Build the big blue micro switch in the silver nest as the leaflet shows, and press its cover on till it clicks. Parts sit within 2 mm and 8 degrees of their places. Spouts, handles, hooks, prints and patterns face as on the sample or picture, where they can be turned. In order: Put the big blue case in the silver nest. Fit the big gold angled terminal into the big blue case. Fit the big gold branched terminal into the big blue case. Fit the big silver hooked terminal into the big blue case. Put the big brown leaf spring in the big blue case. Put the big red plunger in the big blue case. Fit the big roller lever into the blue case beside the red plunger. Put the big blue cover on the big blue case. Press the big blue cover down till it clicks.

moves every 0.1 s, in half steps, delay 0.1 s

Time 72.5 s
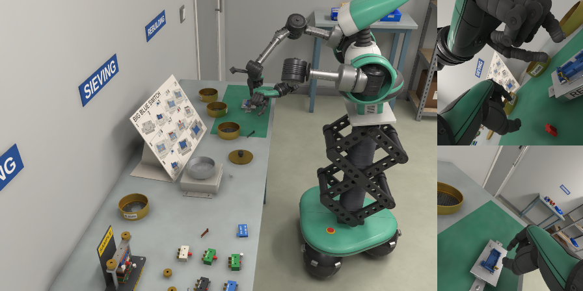C533 R537720715501599512508488599007t515531625i515563626m506544574r490540566l479539559e590644740 L535726675452576456582557508026t515483625i515427626m506456574r490460566l479461560e571658628

R520476578501442496500 Lt500489499i500506499
R520478575503442497500e568464593 L500496497t500497499i501506499r500500499l500500499
R520480575503442497500e575484596 L496484483503496500500i500501500r500500499
R520480575503442497500e585518610 L489470464504488498500t500497500i500501500r500501500
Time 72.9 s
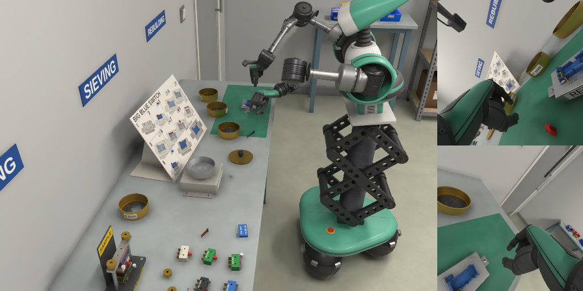C533 R541715731499599512467488593007t515531625i515563626m506544574r490540566l479539559e602635760 L535726675452576456582557508010t515472624i516437625m506456574r490460566l479461560e571658627

R520484575503442497500e597552617 L477466441509474492500t500497500i500501500m500500499r500500499e496478449
R520484575504442498500e608562608 L469466423515458489500t500500501i499500500m499500500r500500501l500500501e497484439
R520484575504440498500e619568592 L468470415519450487500t500501500m500500501e500482442
R518482571504442498500 L469476413520446489500t500496499i500504499m500500499r500499500l500500499e505466454
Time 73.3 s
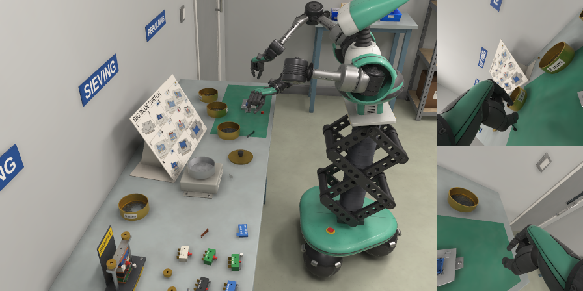C533 R545711747496599512431488571007t515531625i515563626m506544574r490540566l479539559e622643783 L532719664463581454581552526008t515471624i516439625m506456574r490460565l479461559e570655618

R517488560503454500500 L469478416523446491500t500497500i500499500m501500500r500499500l501500500e510450467
R512490544503466500500 L471478417524446494500t500497500i500502500e512456465
R506496524501482498500e538528514 L472480418524444497500t500494499i501505499m500500498r500500498l500499498e513464464
L471482417524444500500t499500500i500499500m499500500r500501500l500499500e510480458
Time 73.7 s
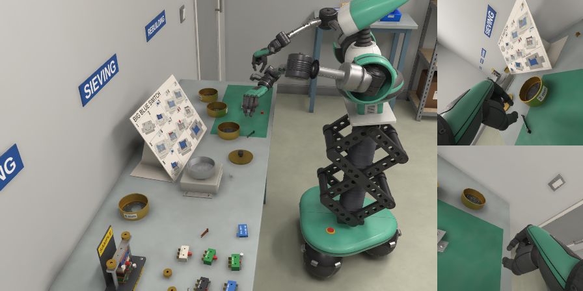C533 R548709759492599512411488543007t515531625i515563626m506544574r490540566l479539559e643653793 L527715647486590459567539563006t516468624i516439625m507457574r490459566l479461559e572646609

R500504500500500500500 L471484417526446501500l500500501e507496448
L472484418524446502500i499495501l500500501e507506448
L477486420523444507500e509508450
L479486424522446508500t500501500
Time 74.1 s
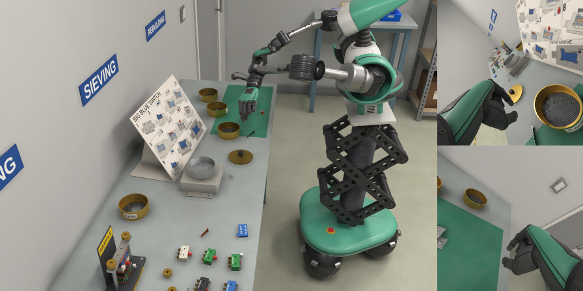C533 R548709760492599512409488540007t515531625i515563626m506544574r490540566l479539559e645655794 L521712630499596474536525590005t515468624i516439625m506456574r490460566l479461560e574644598

L484490436518456507500
R500498500 L488492453512468508500l500501500
L492496475506484505500
L498498493502494501500
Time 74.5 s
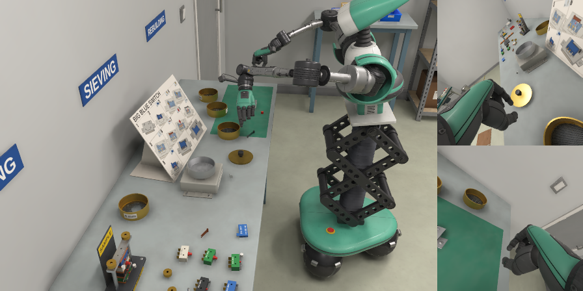C533 R548708760492599512409488541007t515531625i515563626m506544574r490540566l479539559e645655794 L518710617500599487504513599006t515469624i515438625m506456574r490460566l478461559e576646590

hold
hold
hold
B504499496
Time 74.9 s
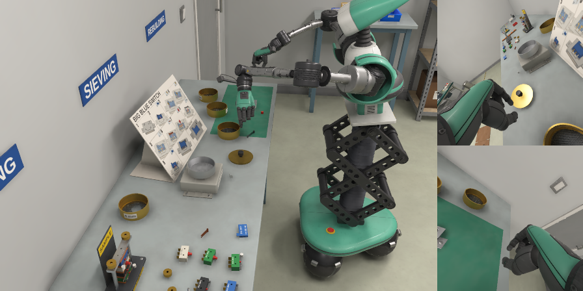C533 R549708760492599512409488541007t515531625i515563626m506544574r490540566l479539559e645655794 L518710617500599488501512599006t515469624i515438625m506456574r490460566l478461559e576646589

B510498490
L497500500 B517497483
B523496477
B529495471
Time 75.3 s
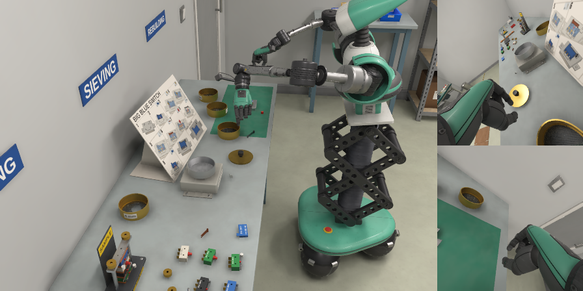C533 R548708763492599512411487543007t515531625i515563626m506544574r490540566l479539559e644655796 L513709621499599488504512599006t515469624i515438625m506456574r490460566l478461559e570646593

B533494466
B536493463
B538493461
B538493461
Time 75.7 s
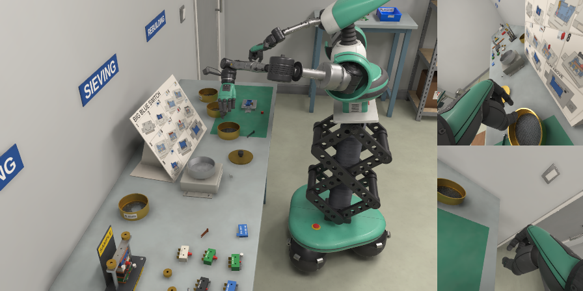C533 R544708778493599513415488551007t515531625i515563626m506544574r490540566l479539559e644655801 L496710640499599488513512598006t515469624i515438625m506456574r490460566l478461559e551646606

B537493462
B535493464
B532494468
B526495473
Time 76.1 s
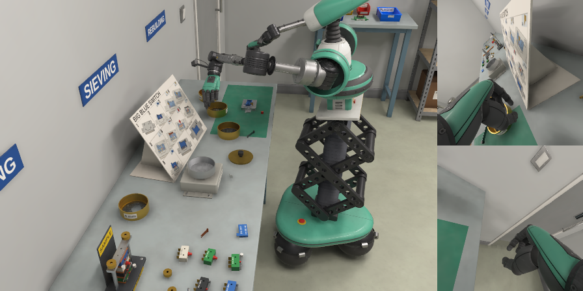C533 R542709796495599513421488560007t515531625i515563626m506544574r490540566l479539559e644655808 L479710664497599488524512596006t515469624i515438625m506456574r490460566l478461559e530646624

B520496479
B514497485
B508499492
hold
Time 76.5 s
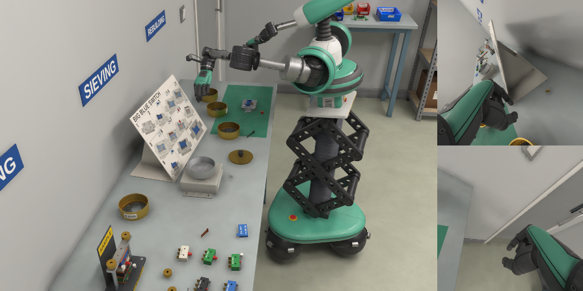C533 R542709807496599514425488565007t515531625i515563626m506544574r490540566l479539559e645655812 L471710679497599488530512595006t515469624i515438625m506456574r490460566l478461559e519646636

hold
hold
hold
hold
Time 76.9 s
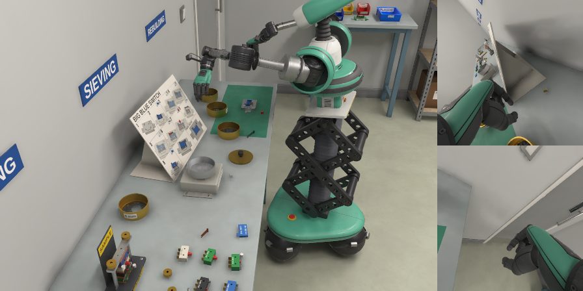C533 R543708807496599514426488566007t515531625i515563626m506544574r490540566l479539559e645655812 L471710680496599488531512594006t515469624i515438625m506456574r490460566l478461559e518646637

hold
hold
hold
L484504497
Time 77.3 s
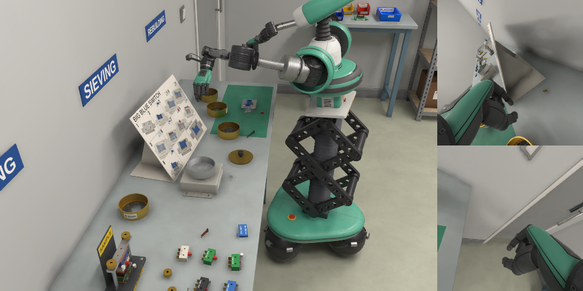C533 R543708807496599514426488566007t515531625i515563626m506544574r490540566l479539559e645655812 L471710680497599488531512594006t515469624i515438625m506456574r490460566l478461559e518646637

L464512493
L441522489500502500500
L425528489
L421534488
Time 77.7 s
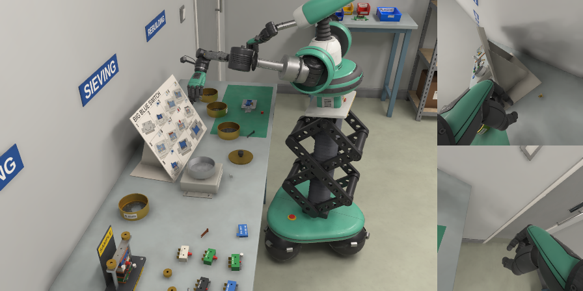C533 R543708807496599514426488566007t515531625i515563626m506544574r490540566l479539559e645655812 L462713678497599488531512594006t515469624i515438625m506456574r490460566l478461559e518649639

L425538486499502502500
L443538490
L463532494
L483518498
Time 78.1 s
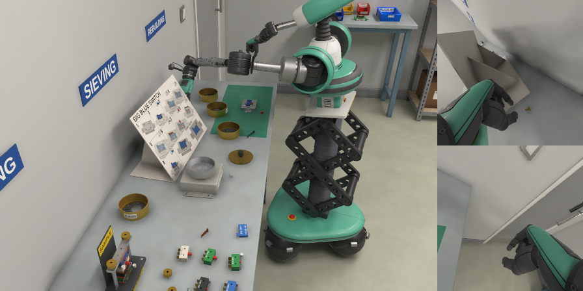C533 R543708807496599514426488566007t515531625i515563626m506544574r490540566l479539559e645655812 L448721676497599488532512594006t515469624i515438625m506456574r490460566l478461559e517656647

L496506499
hold
hold
L498510496
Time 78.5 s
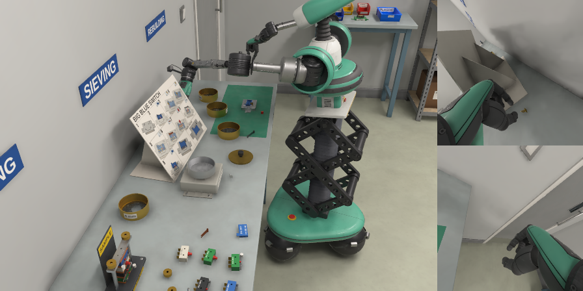C533 R543708807496599514426488566007t515531625i515563626m506544574r490540566l479539559e645655812 L447722676496599488532512594006t515469624i515438625m506456574r490460566l478461559e517658648

L497524492500498500500
L496542489e500516506
L498550490502498501500
L500546494
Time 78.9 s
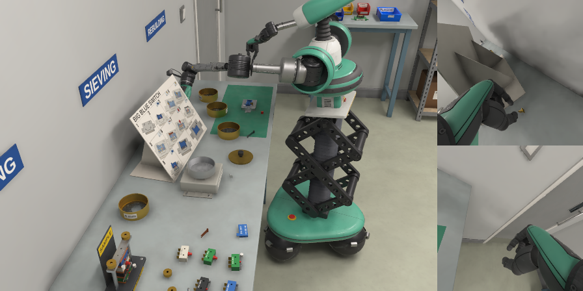C533 R543708807496599514426488566007t515531625i515563626m506544574r490540566l479539559e645655812 L446728674496599488531512594006t515469624i515438625m506456574r490460566l478461559e517661649

L500534497
L500520500
L500512500
hold
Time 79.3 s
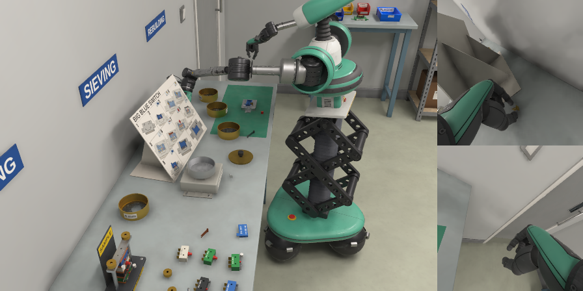C533 R543708807496599514426488566007t515531625i515563626m506544574r490540566l479539559e645655812 L446734674496599489530512594006t514468624i515438625m506456574r490460566l478461559e517664650

Lt501501501
L501506498498500499500
Lt501502501
hold
L498502499
L497496500t500499500i500502500
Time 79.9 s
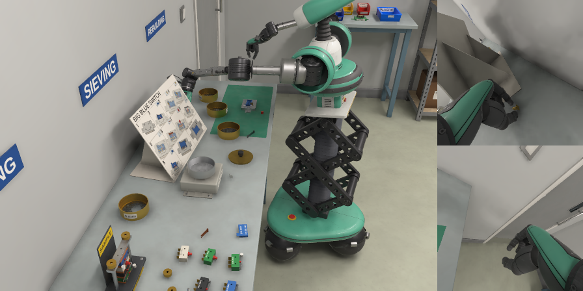C533 R543708808496599514426488566007t515531625i515563626m506544574r490540566l479539559e645655812 L446734674496599489530512594005t515467624i515438625m506456574r490460566l478461559e517664650

Lt500496500i500504500
Lt500495500
Lt500496500i501504500
Lt500496500i501504500
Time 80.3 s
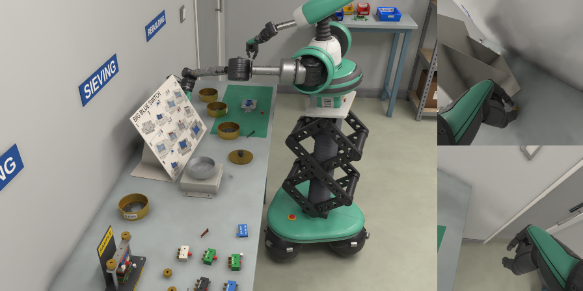C533 R543708807496599514426488566007t515531625i515563626m506544574r490540566l479539559e645655812 L445734674496599488531512594000t515464624i516442625m506456574r490460566l478461559e517664650

Lt500496500i501504500
Lt500496500i500504500
Lt500496500i500504500
Lt500498500i500502500
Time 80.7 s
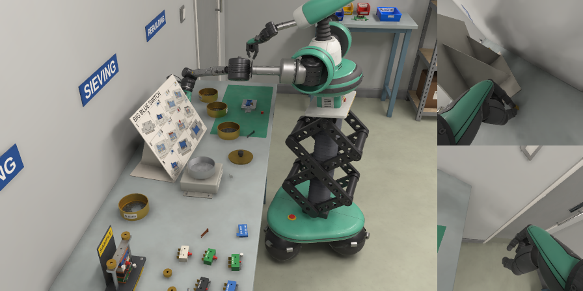C533 R543708807496599514426488566007t515531625i515563626m506544574r490540566l479539559e645655812 L445734674496599488531512594000t515460625i516446626m506456574r490460566l478461559e517664650

L501494498t500495498i501505498m500500499r500499499l501499499
L501490498t501492496i502508496m500500497r500500497l501499497
L500486500t501492497i501508497
L500482500t501491497i501508497m500500497r500500497l501500497
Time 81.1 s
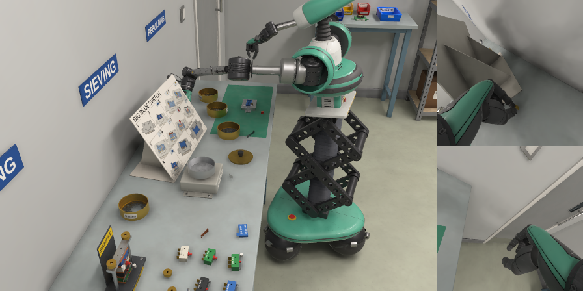C533 R543708807496599514426488566007t515531625i515563626m506544574r490540566l479539559e645655812 L446733674496599488531512594000t515459624i517447625m506456572r490460564l479460557e517664650

L500476500m501500497r500500497
L498470499m501500497r500500497l500500498
L498466499m500500497r500500497l500500498
L501466498
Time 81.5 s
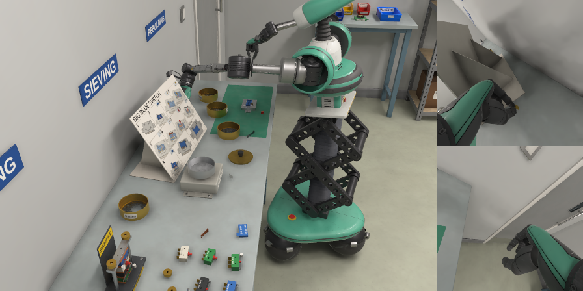C533 R543708807496599514426488566007t515531625i515563626m506544574r490540566l479539559e645655812 L445727674496599488531512594000t515458624i517447625m507456568r490460561l479460555e517662649

L500478500m500500497r500499497l500499498
L500492500
hold
Lm500499498r499499499l500499499
L503496503
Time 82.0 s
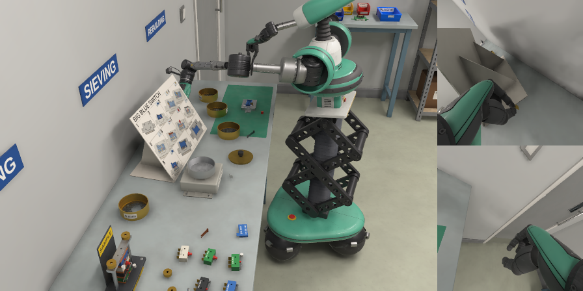C533 R543708807496599514426488566007t515531625i515563626m506544574r490540566l479539559e645655812 L446724674496599488531512594000t515458624i517447625m507456565r490459557l479459552e517659648

L514484515
L531470532m500500499r500499499l500499499e504474501
L557464557e506466508
L580466576e506470518
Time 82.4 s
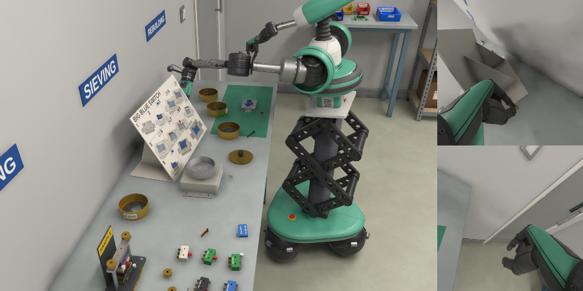C533 R543708807496599514426488566007t515531625i515563626m506544574r490540566l479539559e645655812 L448721677496599488531512594000t515458624i517447625m507455564r490458557l478458551e517657648

L589470587500498500500e508478528
L590474588e510482535
L592476589501498498500e513480543
L593480591e518478553
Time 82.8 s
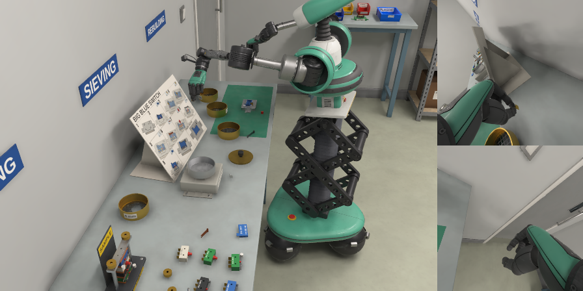C533 R543708808496599514426488566007t515531625i515563626m506544574r490540566l479539559e645655812 L466714694495599488530513595000t515458624i517447625m507455563r490458556l478458551e518652653

L593482591e520484562
L590484588e523490562
L574486571500498500500
L554490551e520492538
